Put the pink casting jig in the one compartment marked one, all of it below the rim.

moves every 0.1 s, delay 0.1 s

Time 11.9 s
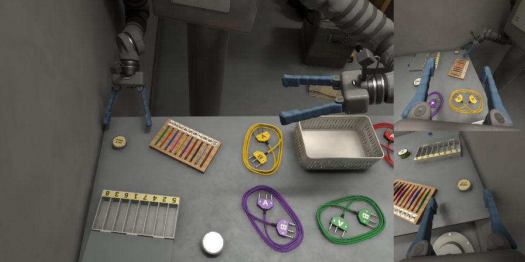C556 R445697388496559420400501506124e440682520 L550634364408535516523517596124e642645422

hold
L495505498502498497500
L488512494505494492460
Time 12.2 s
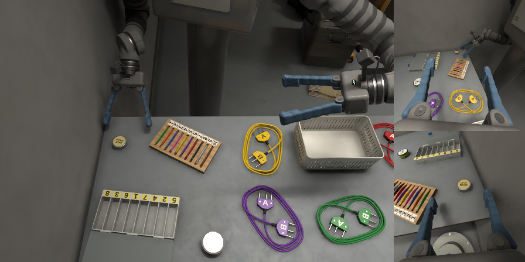C556 R445697388496559420400501506124e440682520 L550634363408535516523517596124e642645422

L478520490509489486460
L469525488511484482460
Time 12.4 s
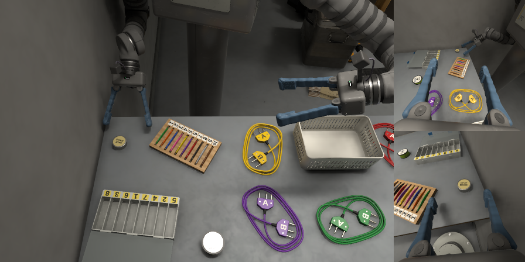C556 R445697388496559420400501506124e440682520 L547636362409539514520513597100e642644422

L460530488513481479460
L451533490513478478460e498477465
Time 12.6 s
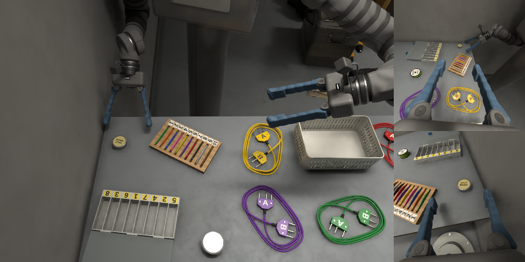C556 R445697388496559420400501506124e440682520 L542640360413548509513504599067e643642419

L446534493513476479460e489484456
L443534497512474480466e475499449
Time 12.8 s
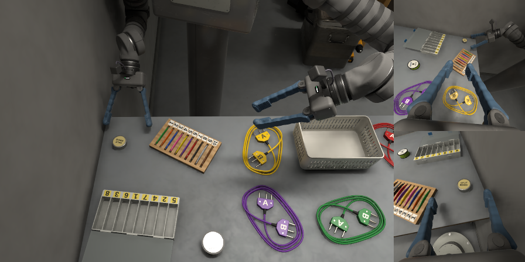C556 R445697388495559420400501506124e440683520 L534646359419558504501495600027e643637414

L441533502510474481500e460514444
L439532507509474483500e445525440
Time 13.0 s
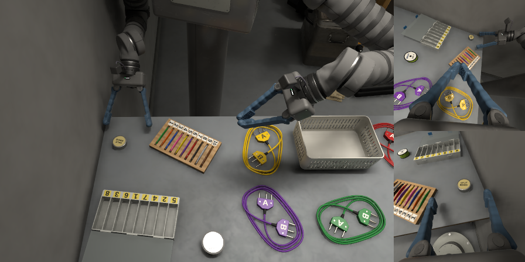C556 R445697388495559420400501506124e440683520 L525652358426567497486488598000e640636406

L438532513507474484500e432529440
L438532518506474485500
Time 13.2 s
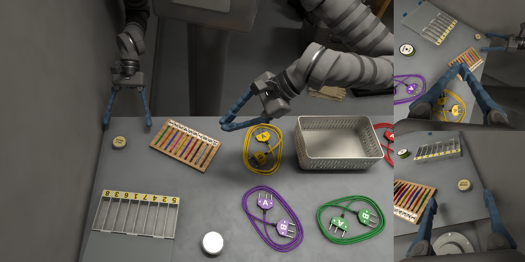C556 R445697388495559420400501506124e440683520 L515658360434575492471485595000e632640396

L444531522505475486500
L453528523504477488500e428510455
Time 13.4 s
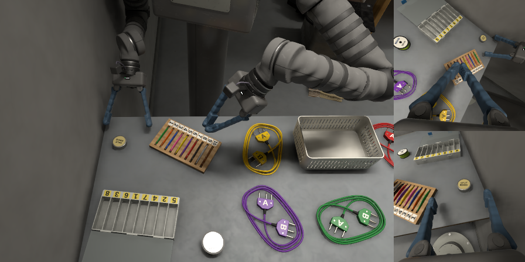C556 R445697388495559420400501507124e440683520 L505663363442580486457485589000e620645387

L462525524502480489500e439489456
L468524523502481490500e448461450
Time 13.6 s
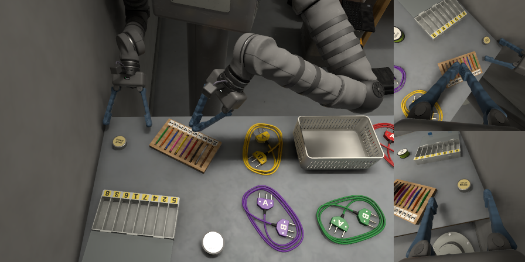C556 R445697388495559420400501507124e440683520 L497668366450585481445486582000e608648379

L474526523501481491500e450436446
L480529523502480491500e444425449
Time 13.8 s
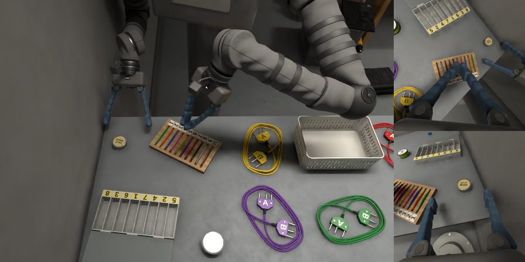C556 R445697388495559420400501506124e440683520 L492672370457587477436489576000e599644371

L486532522502479490500e436428458
L492534520501478490500e430439469
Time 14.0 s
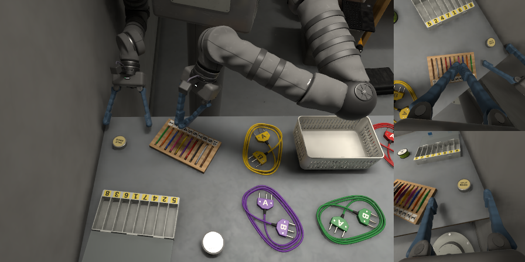C556 R445697388495559420400501506124e440683520 L488676374464589473427492568000e590632362

L499535517500479490500e434454481
L505533514500484493500e451468489
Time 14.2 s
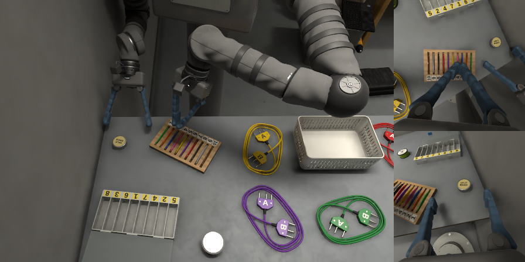C556 R445697388495559420400501506124e440683520 L486682378473591469419496558000e579622356

L508528510500490496500e469479495
L507518506500495498500e485488498
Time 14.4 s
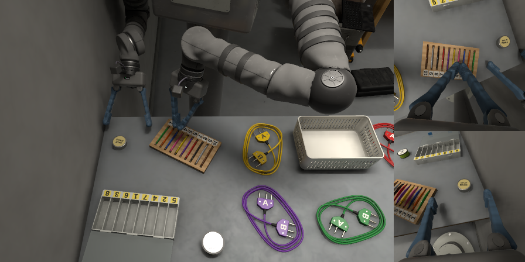C556 R445697388495559420400501506124e440683520 L487687380479592466414499551000e569616354

hold
hold
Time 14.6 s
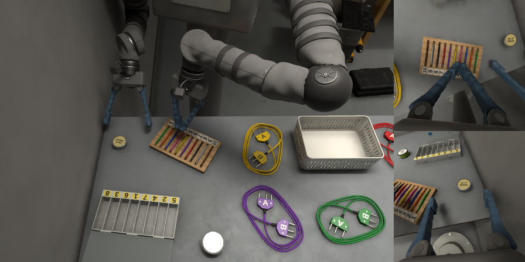C556 R445697388496559420400501506124e440682520 L488690381481592466412500548000e566613353

hold
hold
L499504499
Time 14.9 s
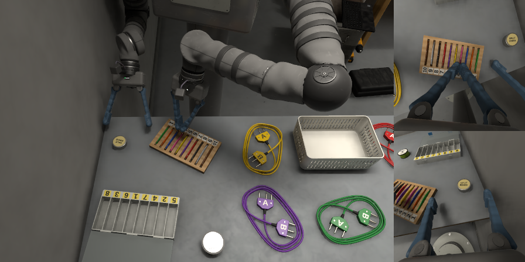C556 R445697388496559420400501506124e440682520 L489691381481592466412500548000e565613353

L497509498e497500500
L497515497e494499500
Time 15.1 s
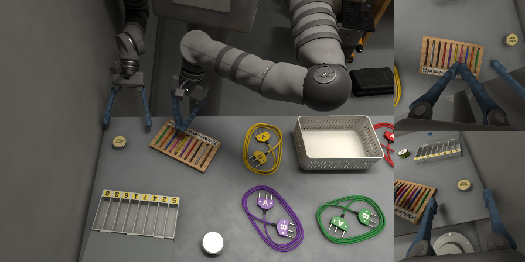C556 R445697388496559420400501506124e440682520 L488691381481592466412500548000e565613353

L496517497e493498500
L497516497e494499500
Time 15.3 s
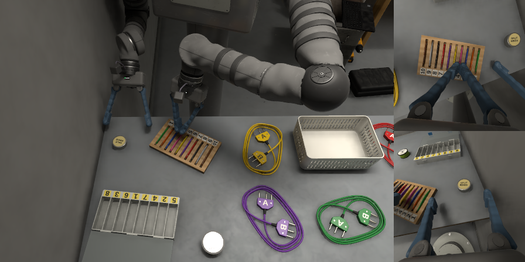C556 R445697388496559420400501506124e440682520 L488694380481592466412500548000e564613353

L498513497e496499500
L499511497e497500500
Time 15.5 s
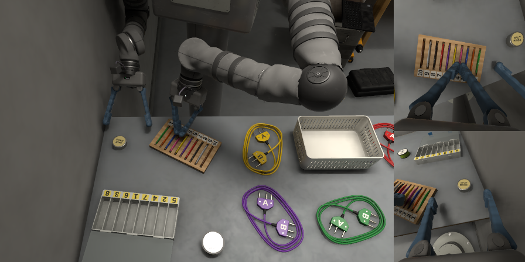C556 R445697388496559420400501506124e440682520 L487697380481592466412500548000e563613353

L499509498e498500500
L498507497
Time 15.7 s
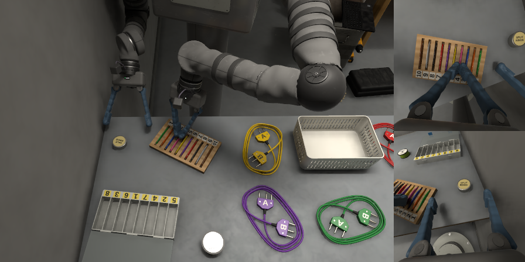C556 R445697388496559420400501506124e440682520 L487698379481592466412500548000e562613353

L497504496
L497502495
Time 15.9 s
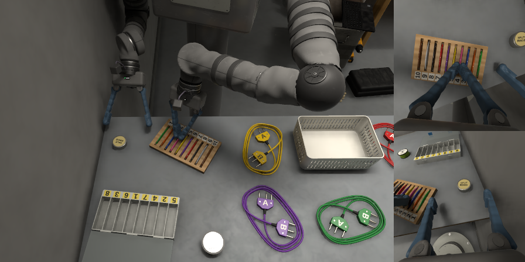C556 R445697388496559420400501506124e440682520 L487699379481592466412500548000e562613353

L496501494
L495501491
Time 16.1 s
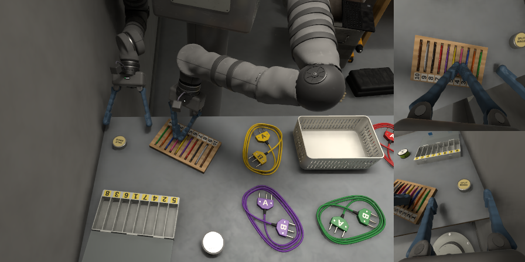C556 R445697388496559420400501506124e440682520 L486700378481592466412500548000e562613353

L495501490
L494501489
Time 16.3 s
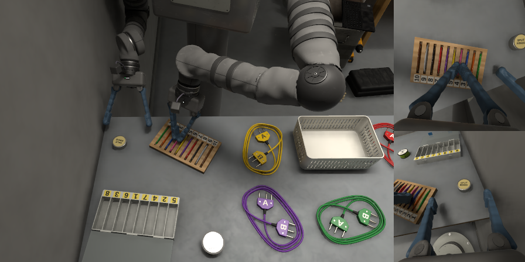C556 R445697388496559420400501506124e440682520 L485700377481592466412500548000e562613353

L494501488
L493501488
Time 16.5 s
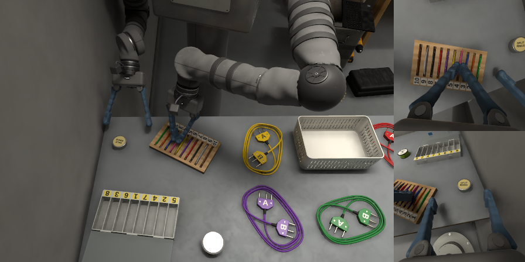C556 R445697388496559420400501506124e440682520 L485700375481592466412500548000e562613353

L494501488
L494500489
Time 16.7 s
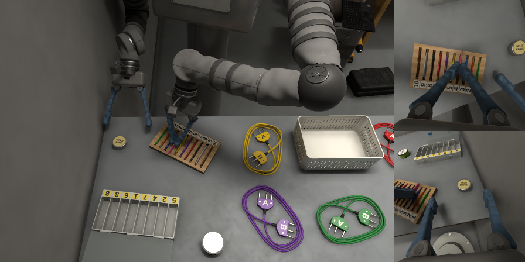C556 R445697388496559420400501506124e440682520 L484700373481592466412500548000e563613353

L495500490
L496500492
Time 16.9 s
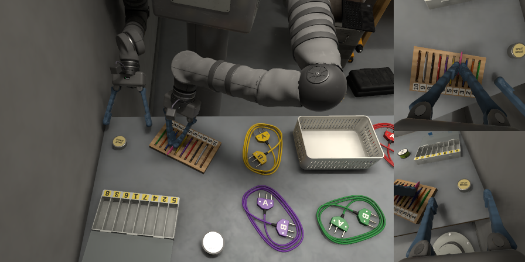C556 R445697388496559420400501506124e440682520 L483700371481592466412500548001e563613353

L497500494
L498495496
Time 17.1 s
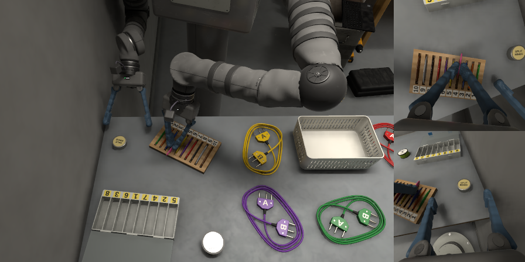C556 R445697388496559420400501506124e440682520 L482699370481592466412500548002e563613353

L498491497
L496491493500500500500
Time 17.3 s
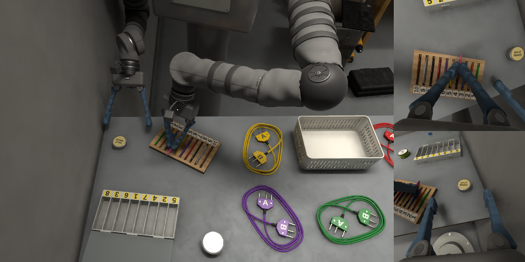C556 R445697388496559420400501506124e440682520 L482698370481592466412500548000e563612353

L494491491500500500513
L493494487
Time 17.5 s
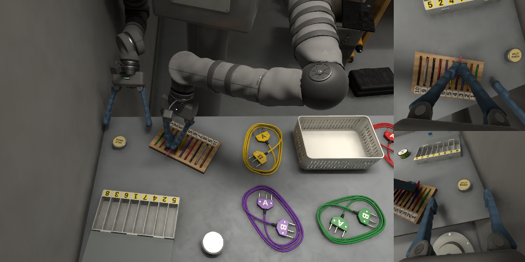C556 R445697388496559420400501506124e440682520 L481697369481592466412500548000e563611353

L492497486
L493499486
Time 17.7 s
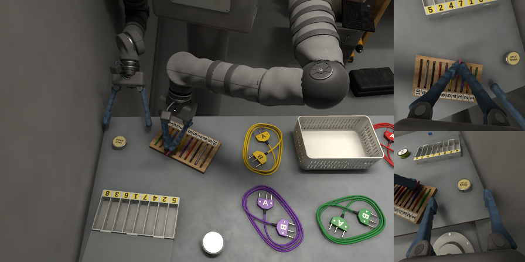C556 R445697388496559420400501506124e440682520 L480696366482592466412500548000e563610353

L494501489
L496501493
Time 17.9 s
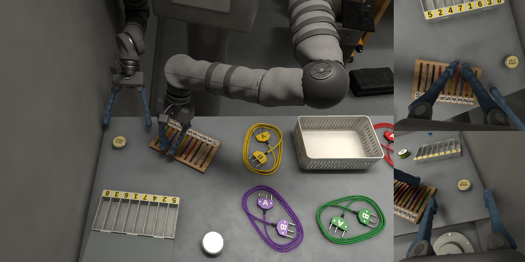C556 R445697388496559420400501506124e440682520 L479696364481592466412500548013e563610353

hold
hold
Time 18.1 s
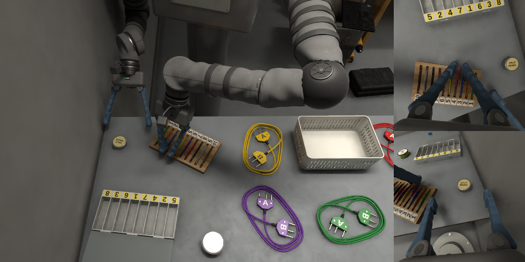C556 R445697388496559420400501506124e440682520 L478696363482592466412500548013e563610353

hold
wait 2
L503499506500500500487
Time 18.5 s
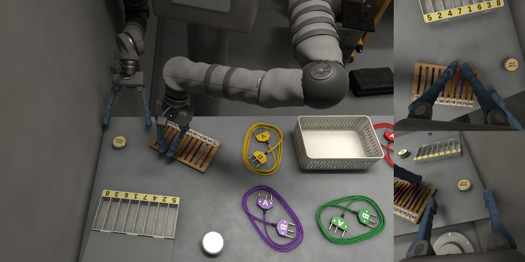C556 R445697388496559420400501506124e440682520 L478696363481592466412500548013e563610353

L507498512
L511497519
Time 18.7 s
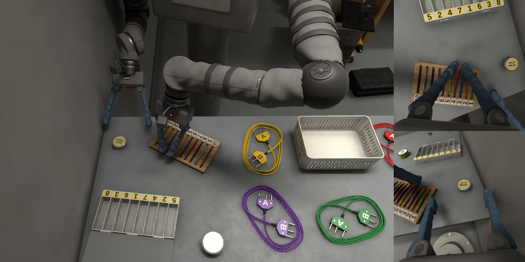C556 R445697388496559420400501506124e440682520 L478696364481592466412500548013e563610353

L514497523e500495499
L514499525
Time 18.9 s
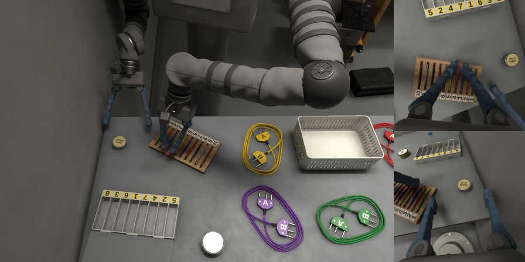C556 R445697388496559420400501506124e440682520 L480696367481592466412500548009e563610353

L513502523
L510507517
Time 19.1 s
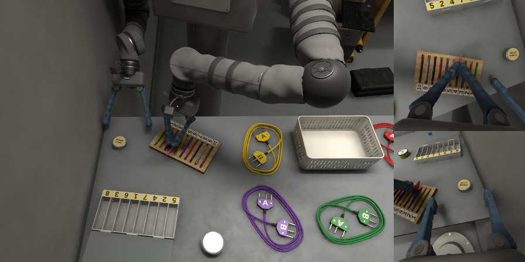C556 R445697388496559420400501506124e440682520 L482695371481592466412500548000e563609353

L506510511
L503511505
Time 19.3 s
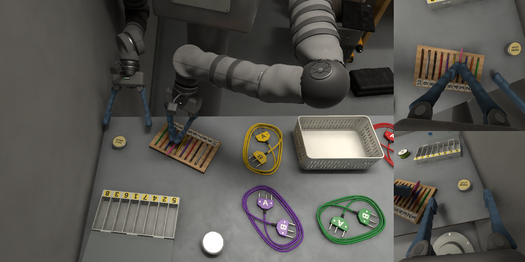C556 R445697388496559420400501506124e440682520 L484696374481592466412500548000e563610353

L500510501
L499507498
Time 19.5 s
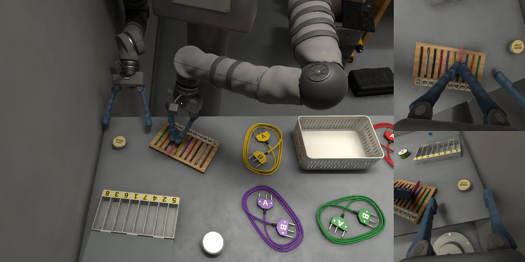C556 R445697388496559420400501506124e440682520 L484698375481592466412500548000e563611353

L498504496
L496502492
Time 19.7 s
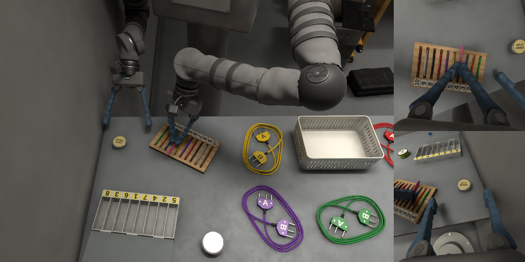C556 R445697388496559420400501506124e440682520 L484699374481592466412500548000e563612353

L494500489
L494500488
